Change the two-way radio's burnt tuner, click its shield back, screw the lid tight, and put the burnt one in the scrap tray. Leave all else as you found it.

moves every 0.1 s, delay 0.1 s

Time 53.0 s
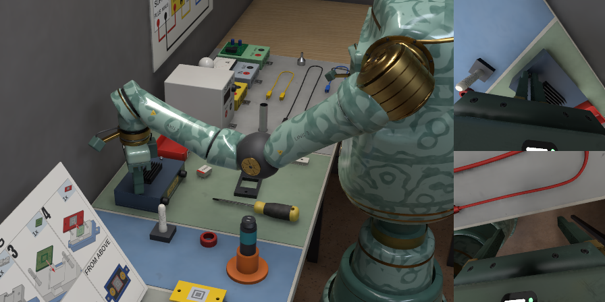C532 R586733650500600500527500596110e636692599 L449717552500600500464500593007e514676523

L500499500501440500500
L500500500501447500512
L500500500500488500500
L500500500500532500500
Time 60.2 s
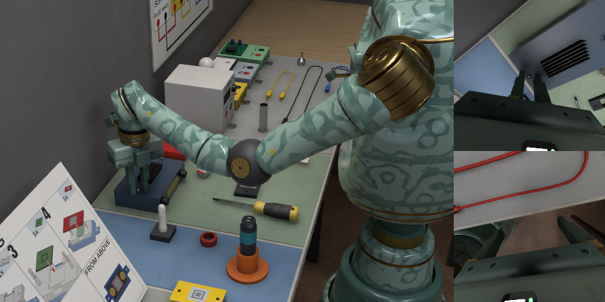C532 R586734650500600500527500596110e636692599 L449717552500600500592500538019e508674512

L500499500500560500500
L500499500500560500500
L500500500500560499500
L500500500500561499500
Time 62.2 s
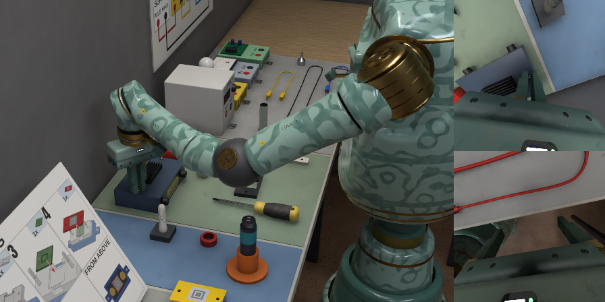C532 R586733650500600500527500596110e636692599 L448717552500600500424500435008e502668503

L501500500500440500500e504505506
L501500500500440500500
L501500500500439500500
L501500500500439501500
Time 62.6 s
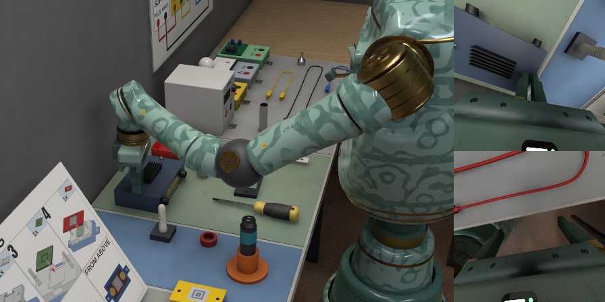C532 R586734650500600500527500596110e636692599 L448717552500600500500500400008e504670505

L501500501500439501500
L501500501500440500500
L501500501501440500500
L501500501501440500500
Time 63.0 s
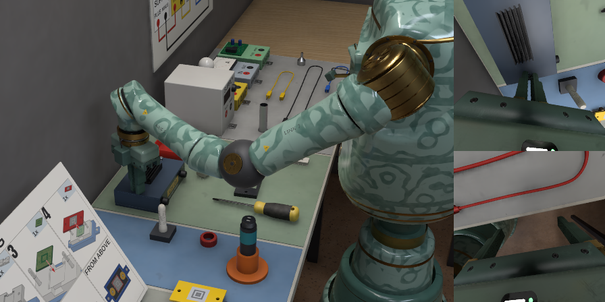C532 R586733650500600500527500596110e636692599 L448717552500600500577500436008e505671507

L501500501501440500500
L501500501500440501500
L501500501500439501500
L501500501501439500500
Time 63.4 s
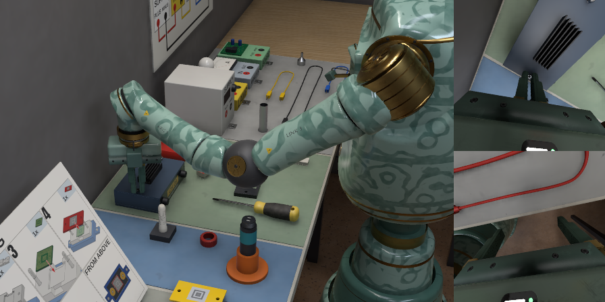C532 R586733650500600500527500596110e636692599 L449717552500600500598500518008e507673510

L500500501501440500500
L500500501500440500500
L500500501500440501500
L500500501500440501500
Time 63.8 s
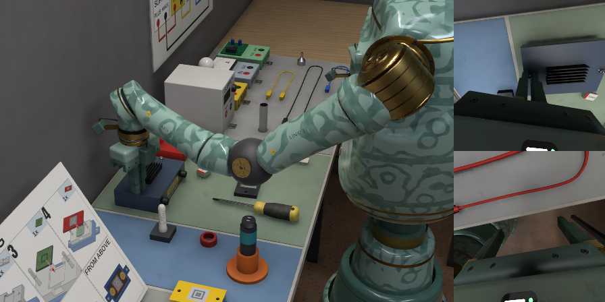C532 R586733650500600500527500596110e636692599 L449717552500600500558500581008e509674514

L500500501501439501500
L500500501501439501500
L500500500500440500500
L500500500500440500500
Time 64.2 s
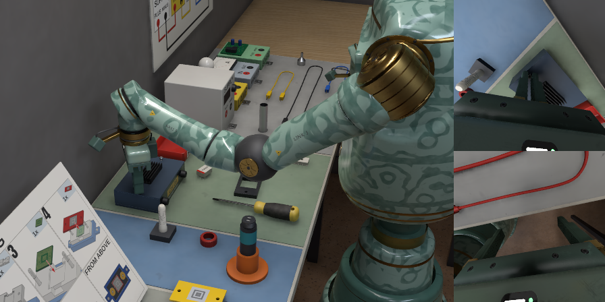C532 R586733650500600500527500596110e636692599 L449717552500600500464500593008e513676520

L500500500500440500500
L501500500500447500511
L501500500500488500500
L500500500500532500500e497502489
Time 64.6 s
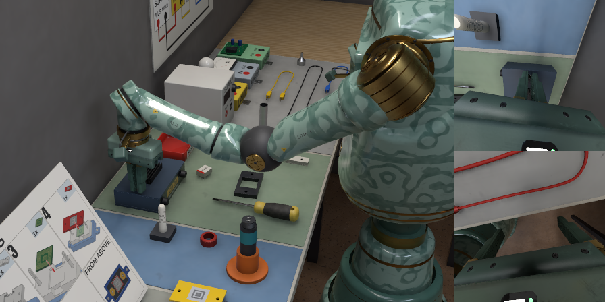C532 R586734650500600500527500596110e636692599 L449717552500600500407500536016e515675527

L500499499500556500500
L500500499500561500500
L500500500500561500500
L500499500500560499500
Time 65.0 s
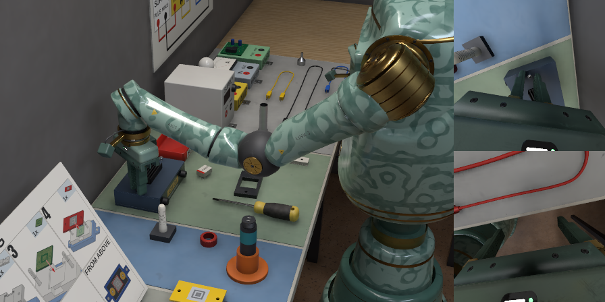C532 R586733650500600500527500596110e636692599 L449717552500600500446500584019e514676523

L500499500500560499500e491497484
L500500500500560499500
L500500500501560499500
L500499500501560499500
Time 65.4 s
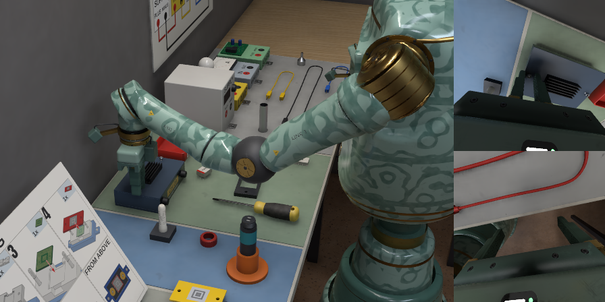C532 R586733650500600500527500596110e636692599 L449717552500600500530500595019e510675516

L500499500500560500500
L500500500500560500500
L500500500500560500500
L500499500500560500500
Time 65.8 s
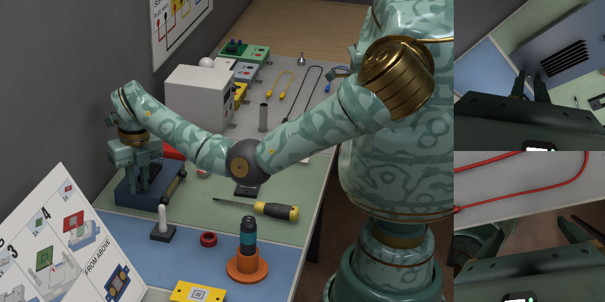C532 R586734650500600500527500596110e636692599 L449717552500600500592500538019e508674512

L500499500500560500500
L500500500500561499500
L500500499500561499500
L500499499500560500500
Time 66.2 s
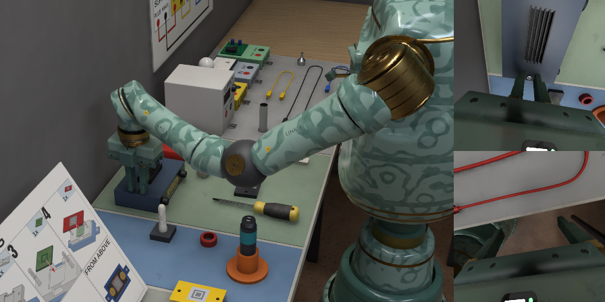C532 R586734650500600500527500596110e636692599 L449717552500600500589500454019e506672508

L500499500500560500500
L500500500500560500500
L500500500500561500500
L500499500500561500500
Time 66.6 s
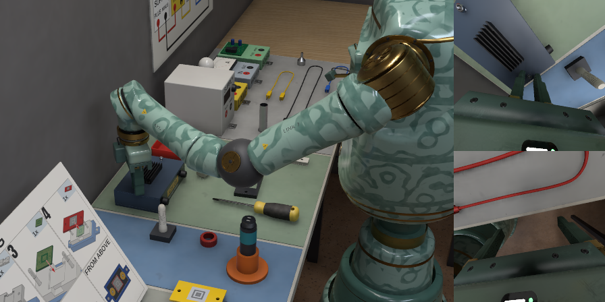C532 R586733650500600500527500596110e636692599 L449717552500600500521500402019e504670506

L500499500500560500500
L501500500500560499500
L501500500500560499500
L500499500500556500500
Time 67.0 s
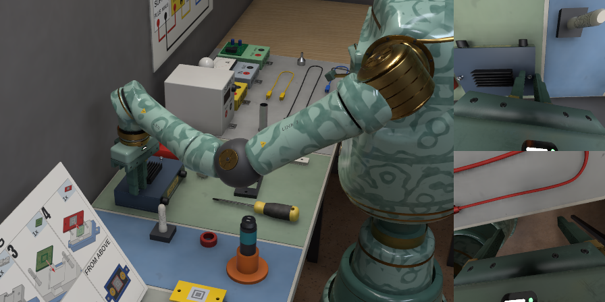C532 R586733650500600500527500596110e636692599 L449717552500600500438500421019e503669504

L500499500500536500500
L500499500500514500500
hold
hold
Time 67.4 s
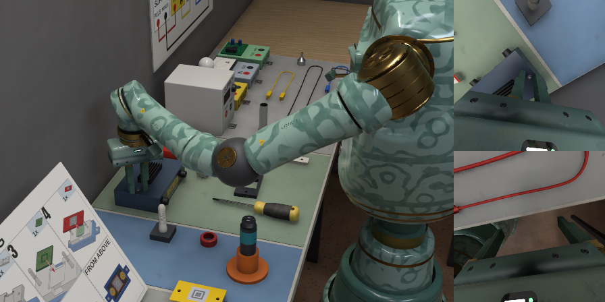C532 R586733650500600500527500596110e636692599 L449717552500600500407500464019e502668503

L500500500500476500481
L501500500500451500500
L501500500501440500500
L501500500501440500500e504506504
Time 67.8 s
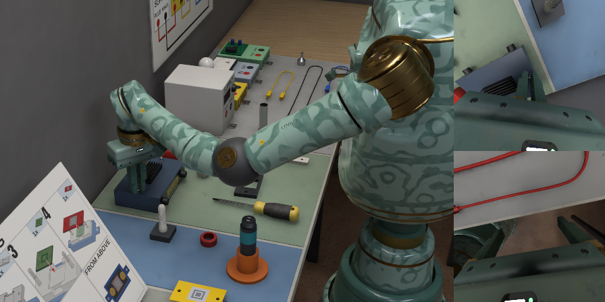C532 R586733650500600500527500596110e636692599 L448717552500600500424500435008e502668503

L501500500500440500500
L501500500500440500500
L501500500500440500500
L501500500500440500500
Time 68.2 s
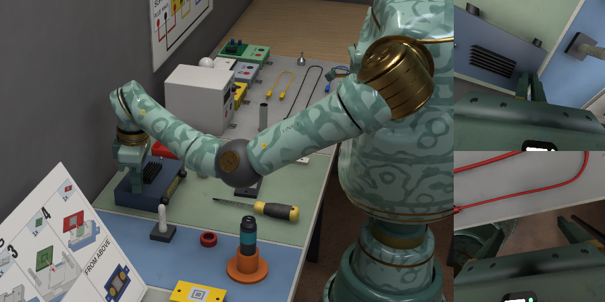C532 R586733650500600500527500596110e636692599 L448717552500600500500500400008e504670505

L501500501500439500500
L501500501500439500500
L501500501500440500500
L501500501500440500500
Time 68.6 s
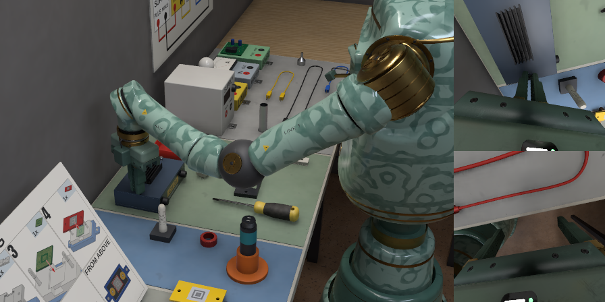C532 R586733650500600500527500596110e636692599 L448717552500600500577500436008e505671507

L501500501500440501500
L501500501500440501500
L501500501501440500500
L500500501501439500500
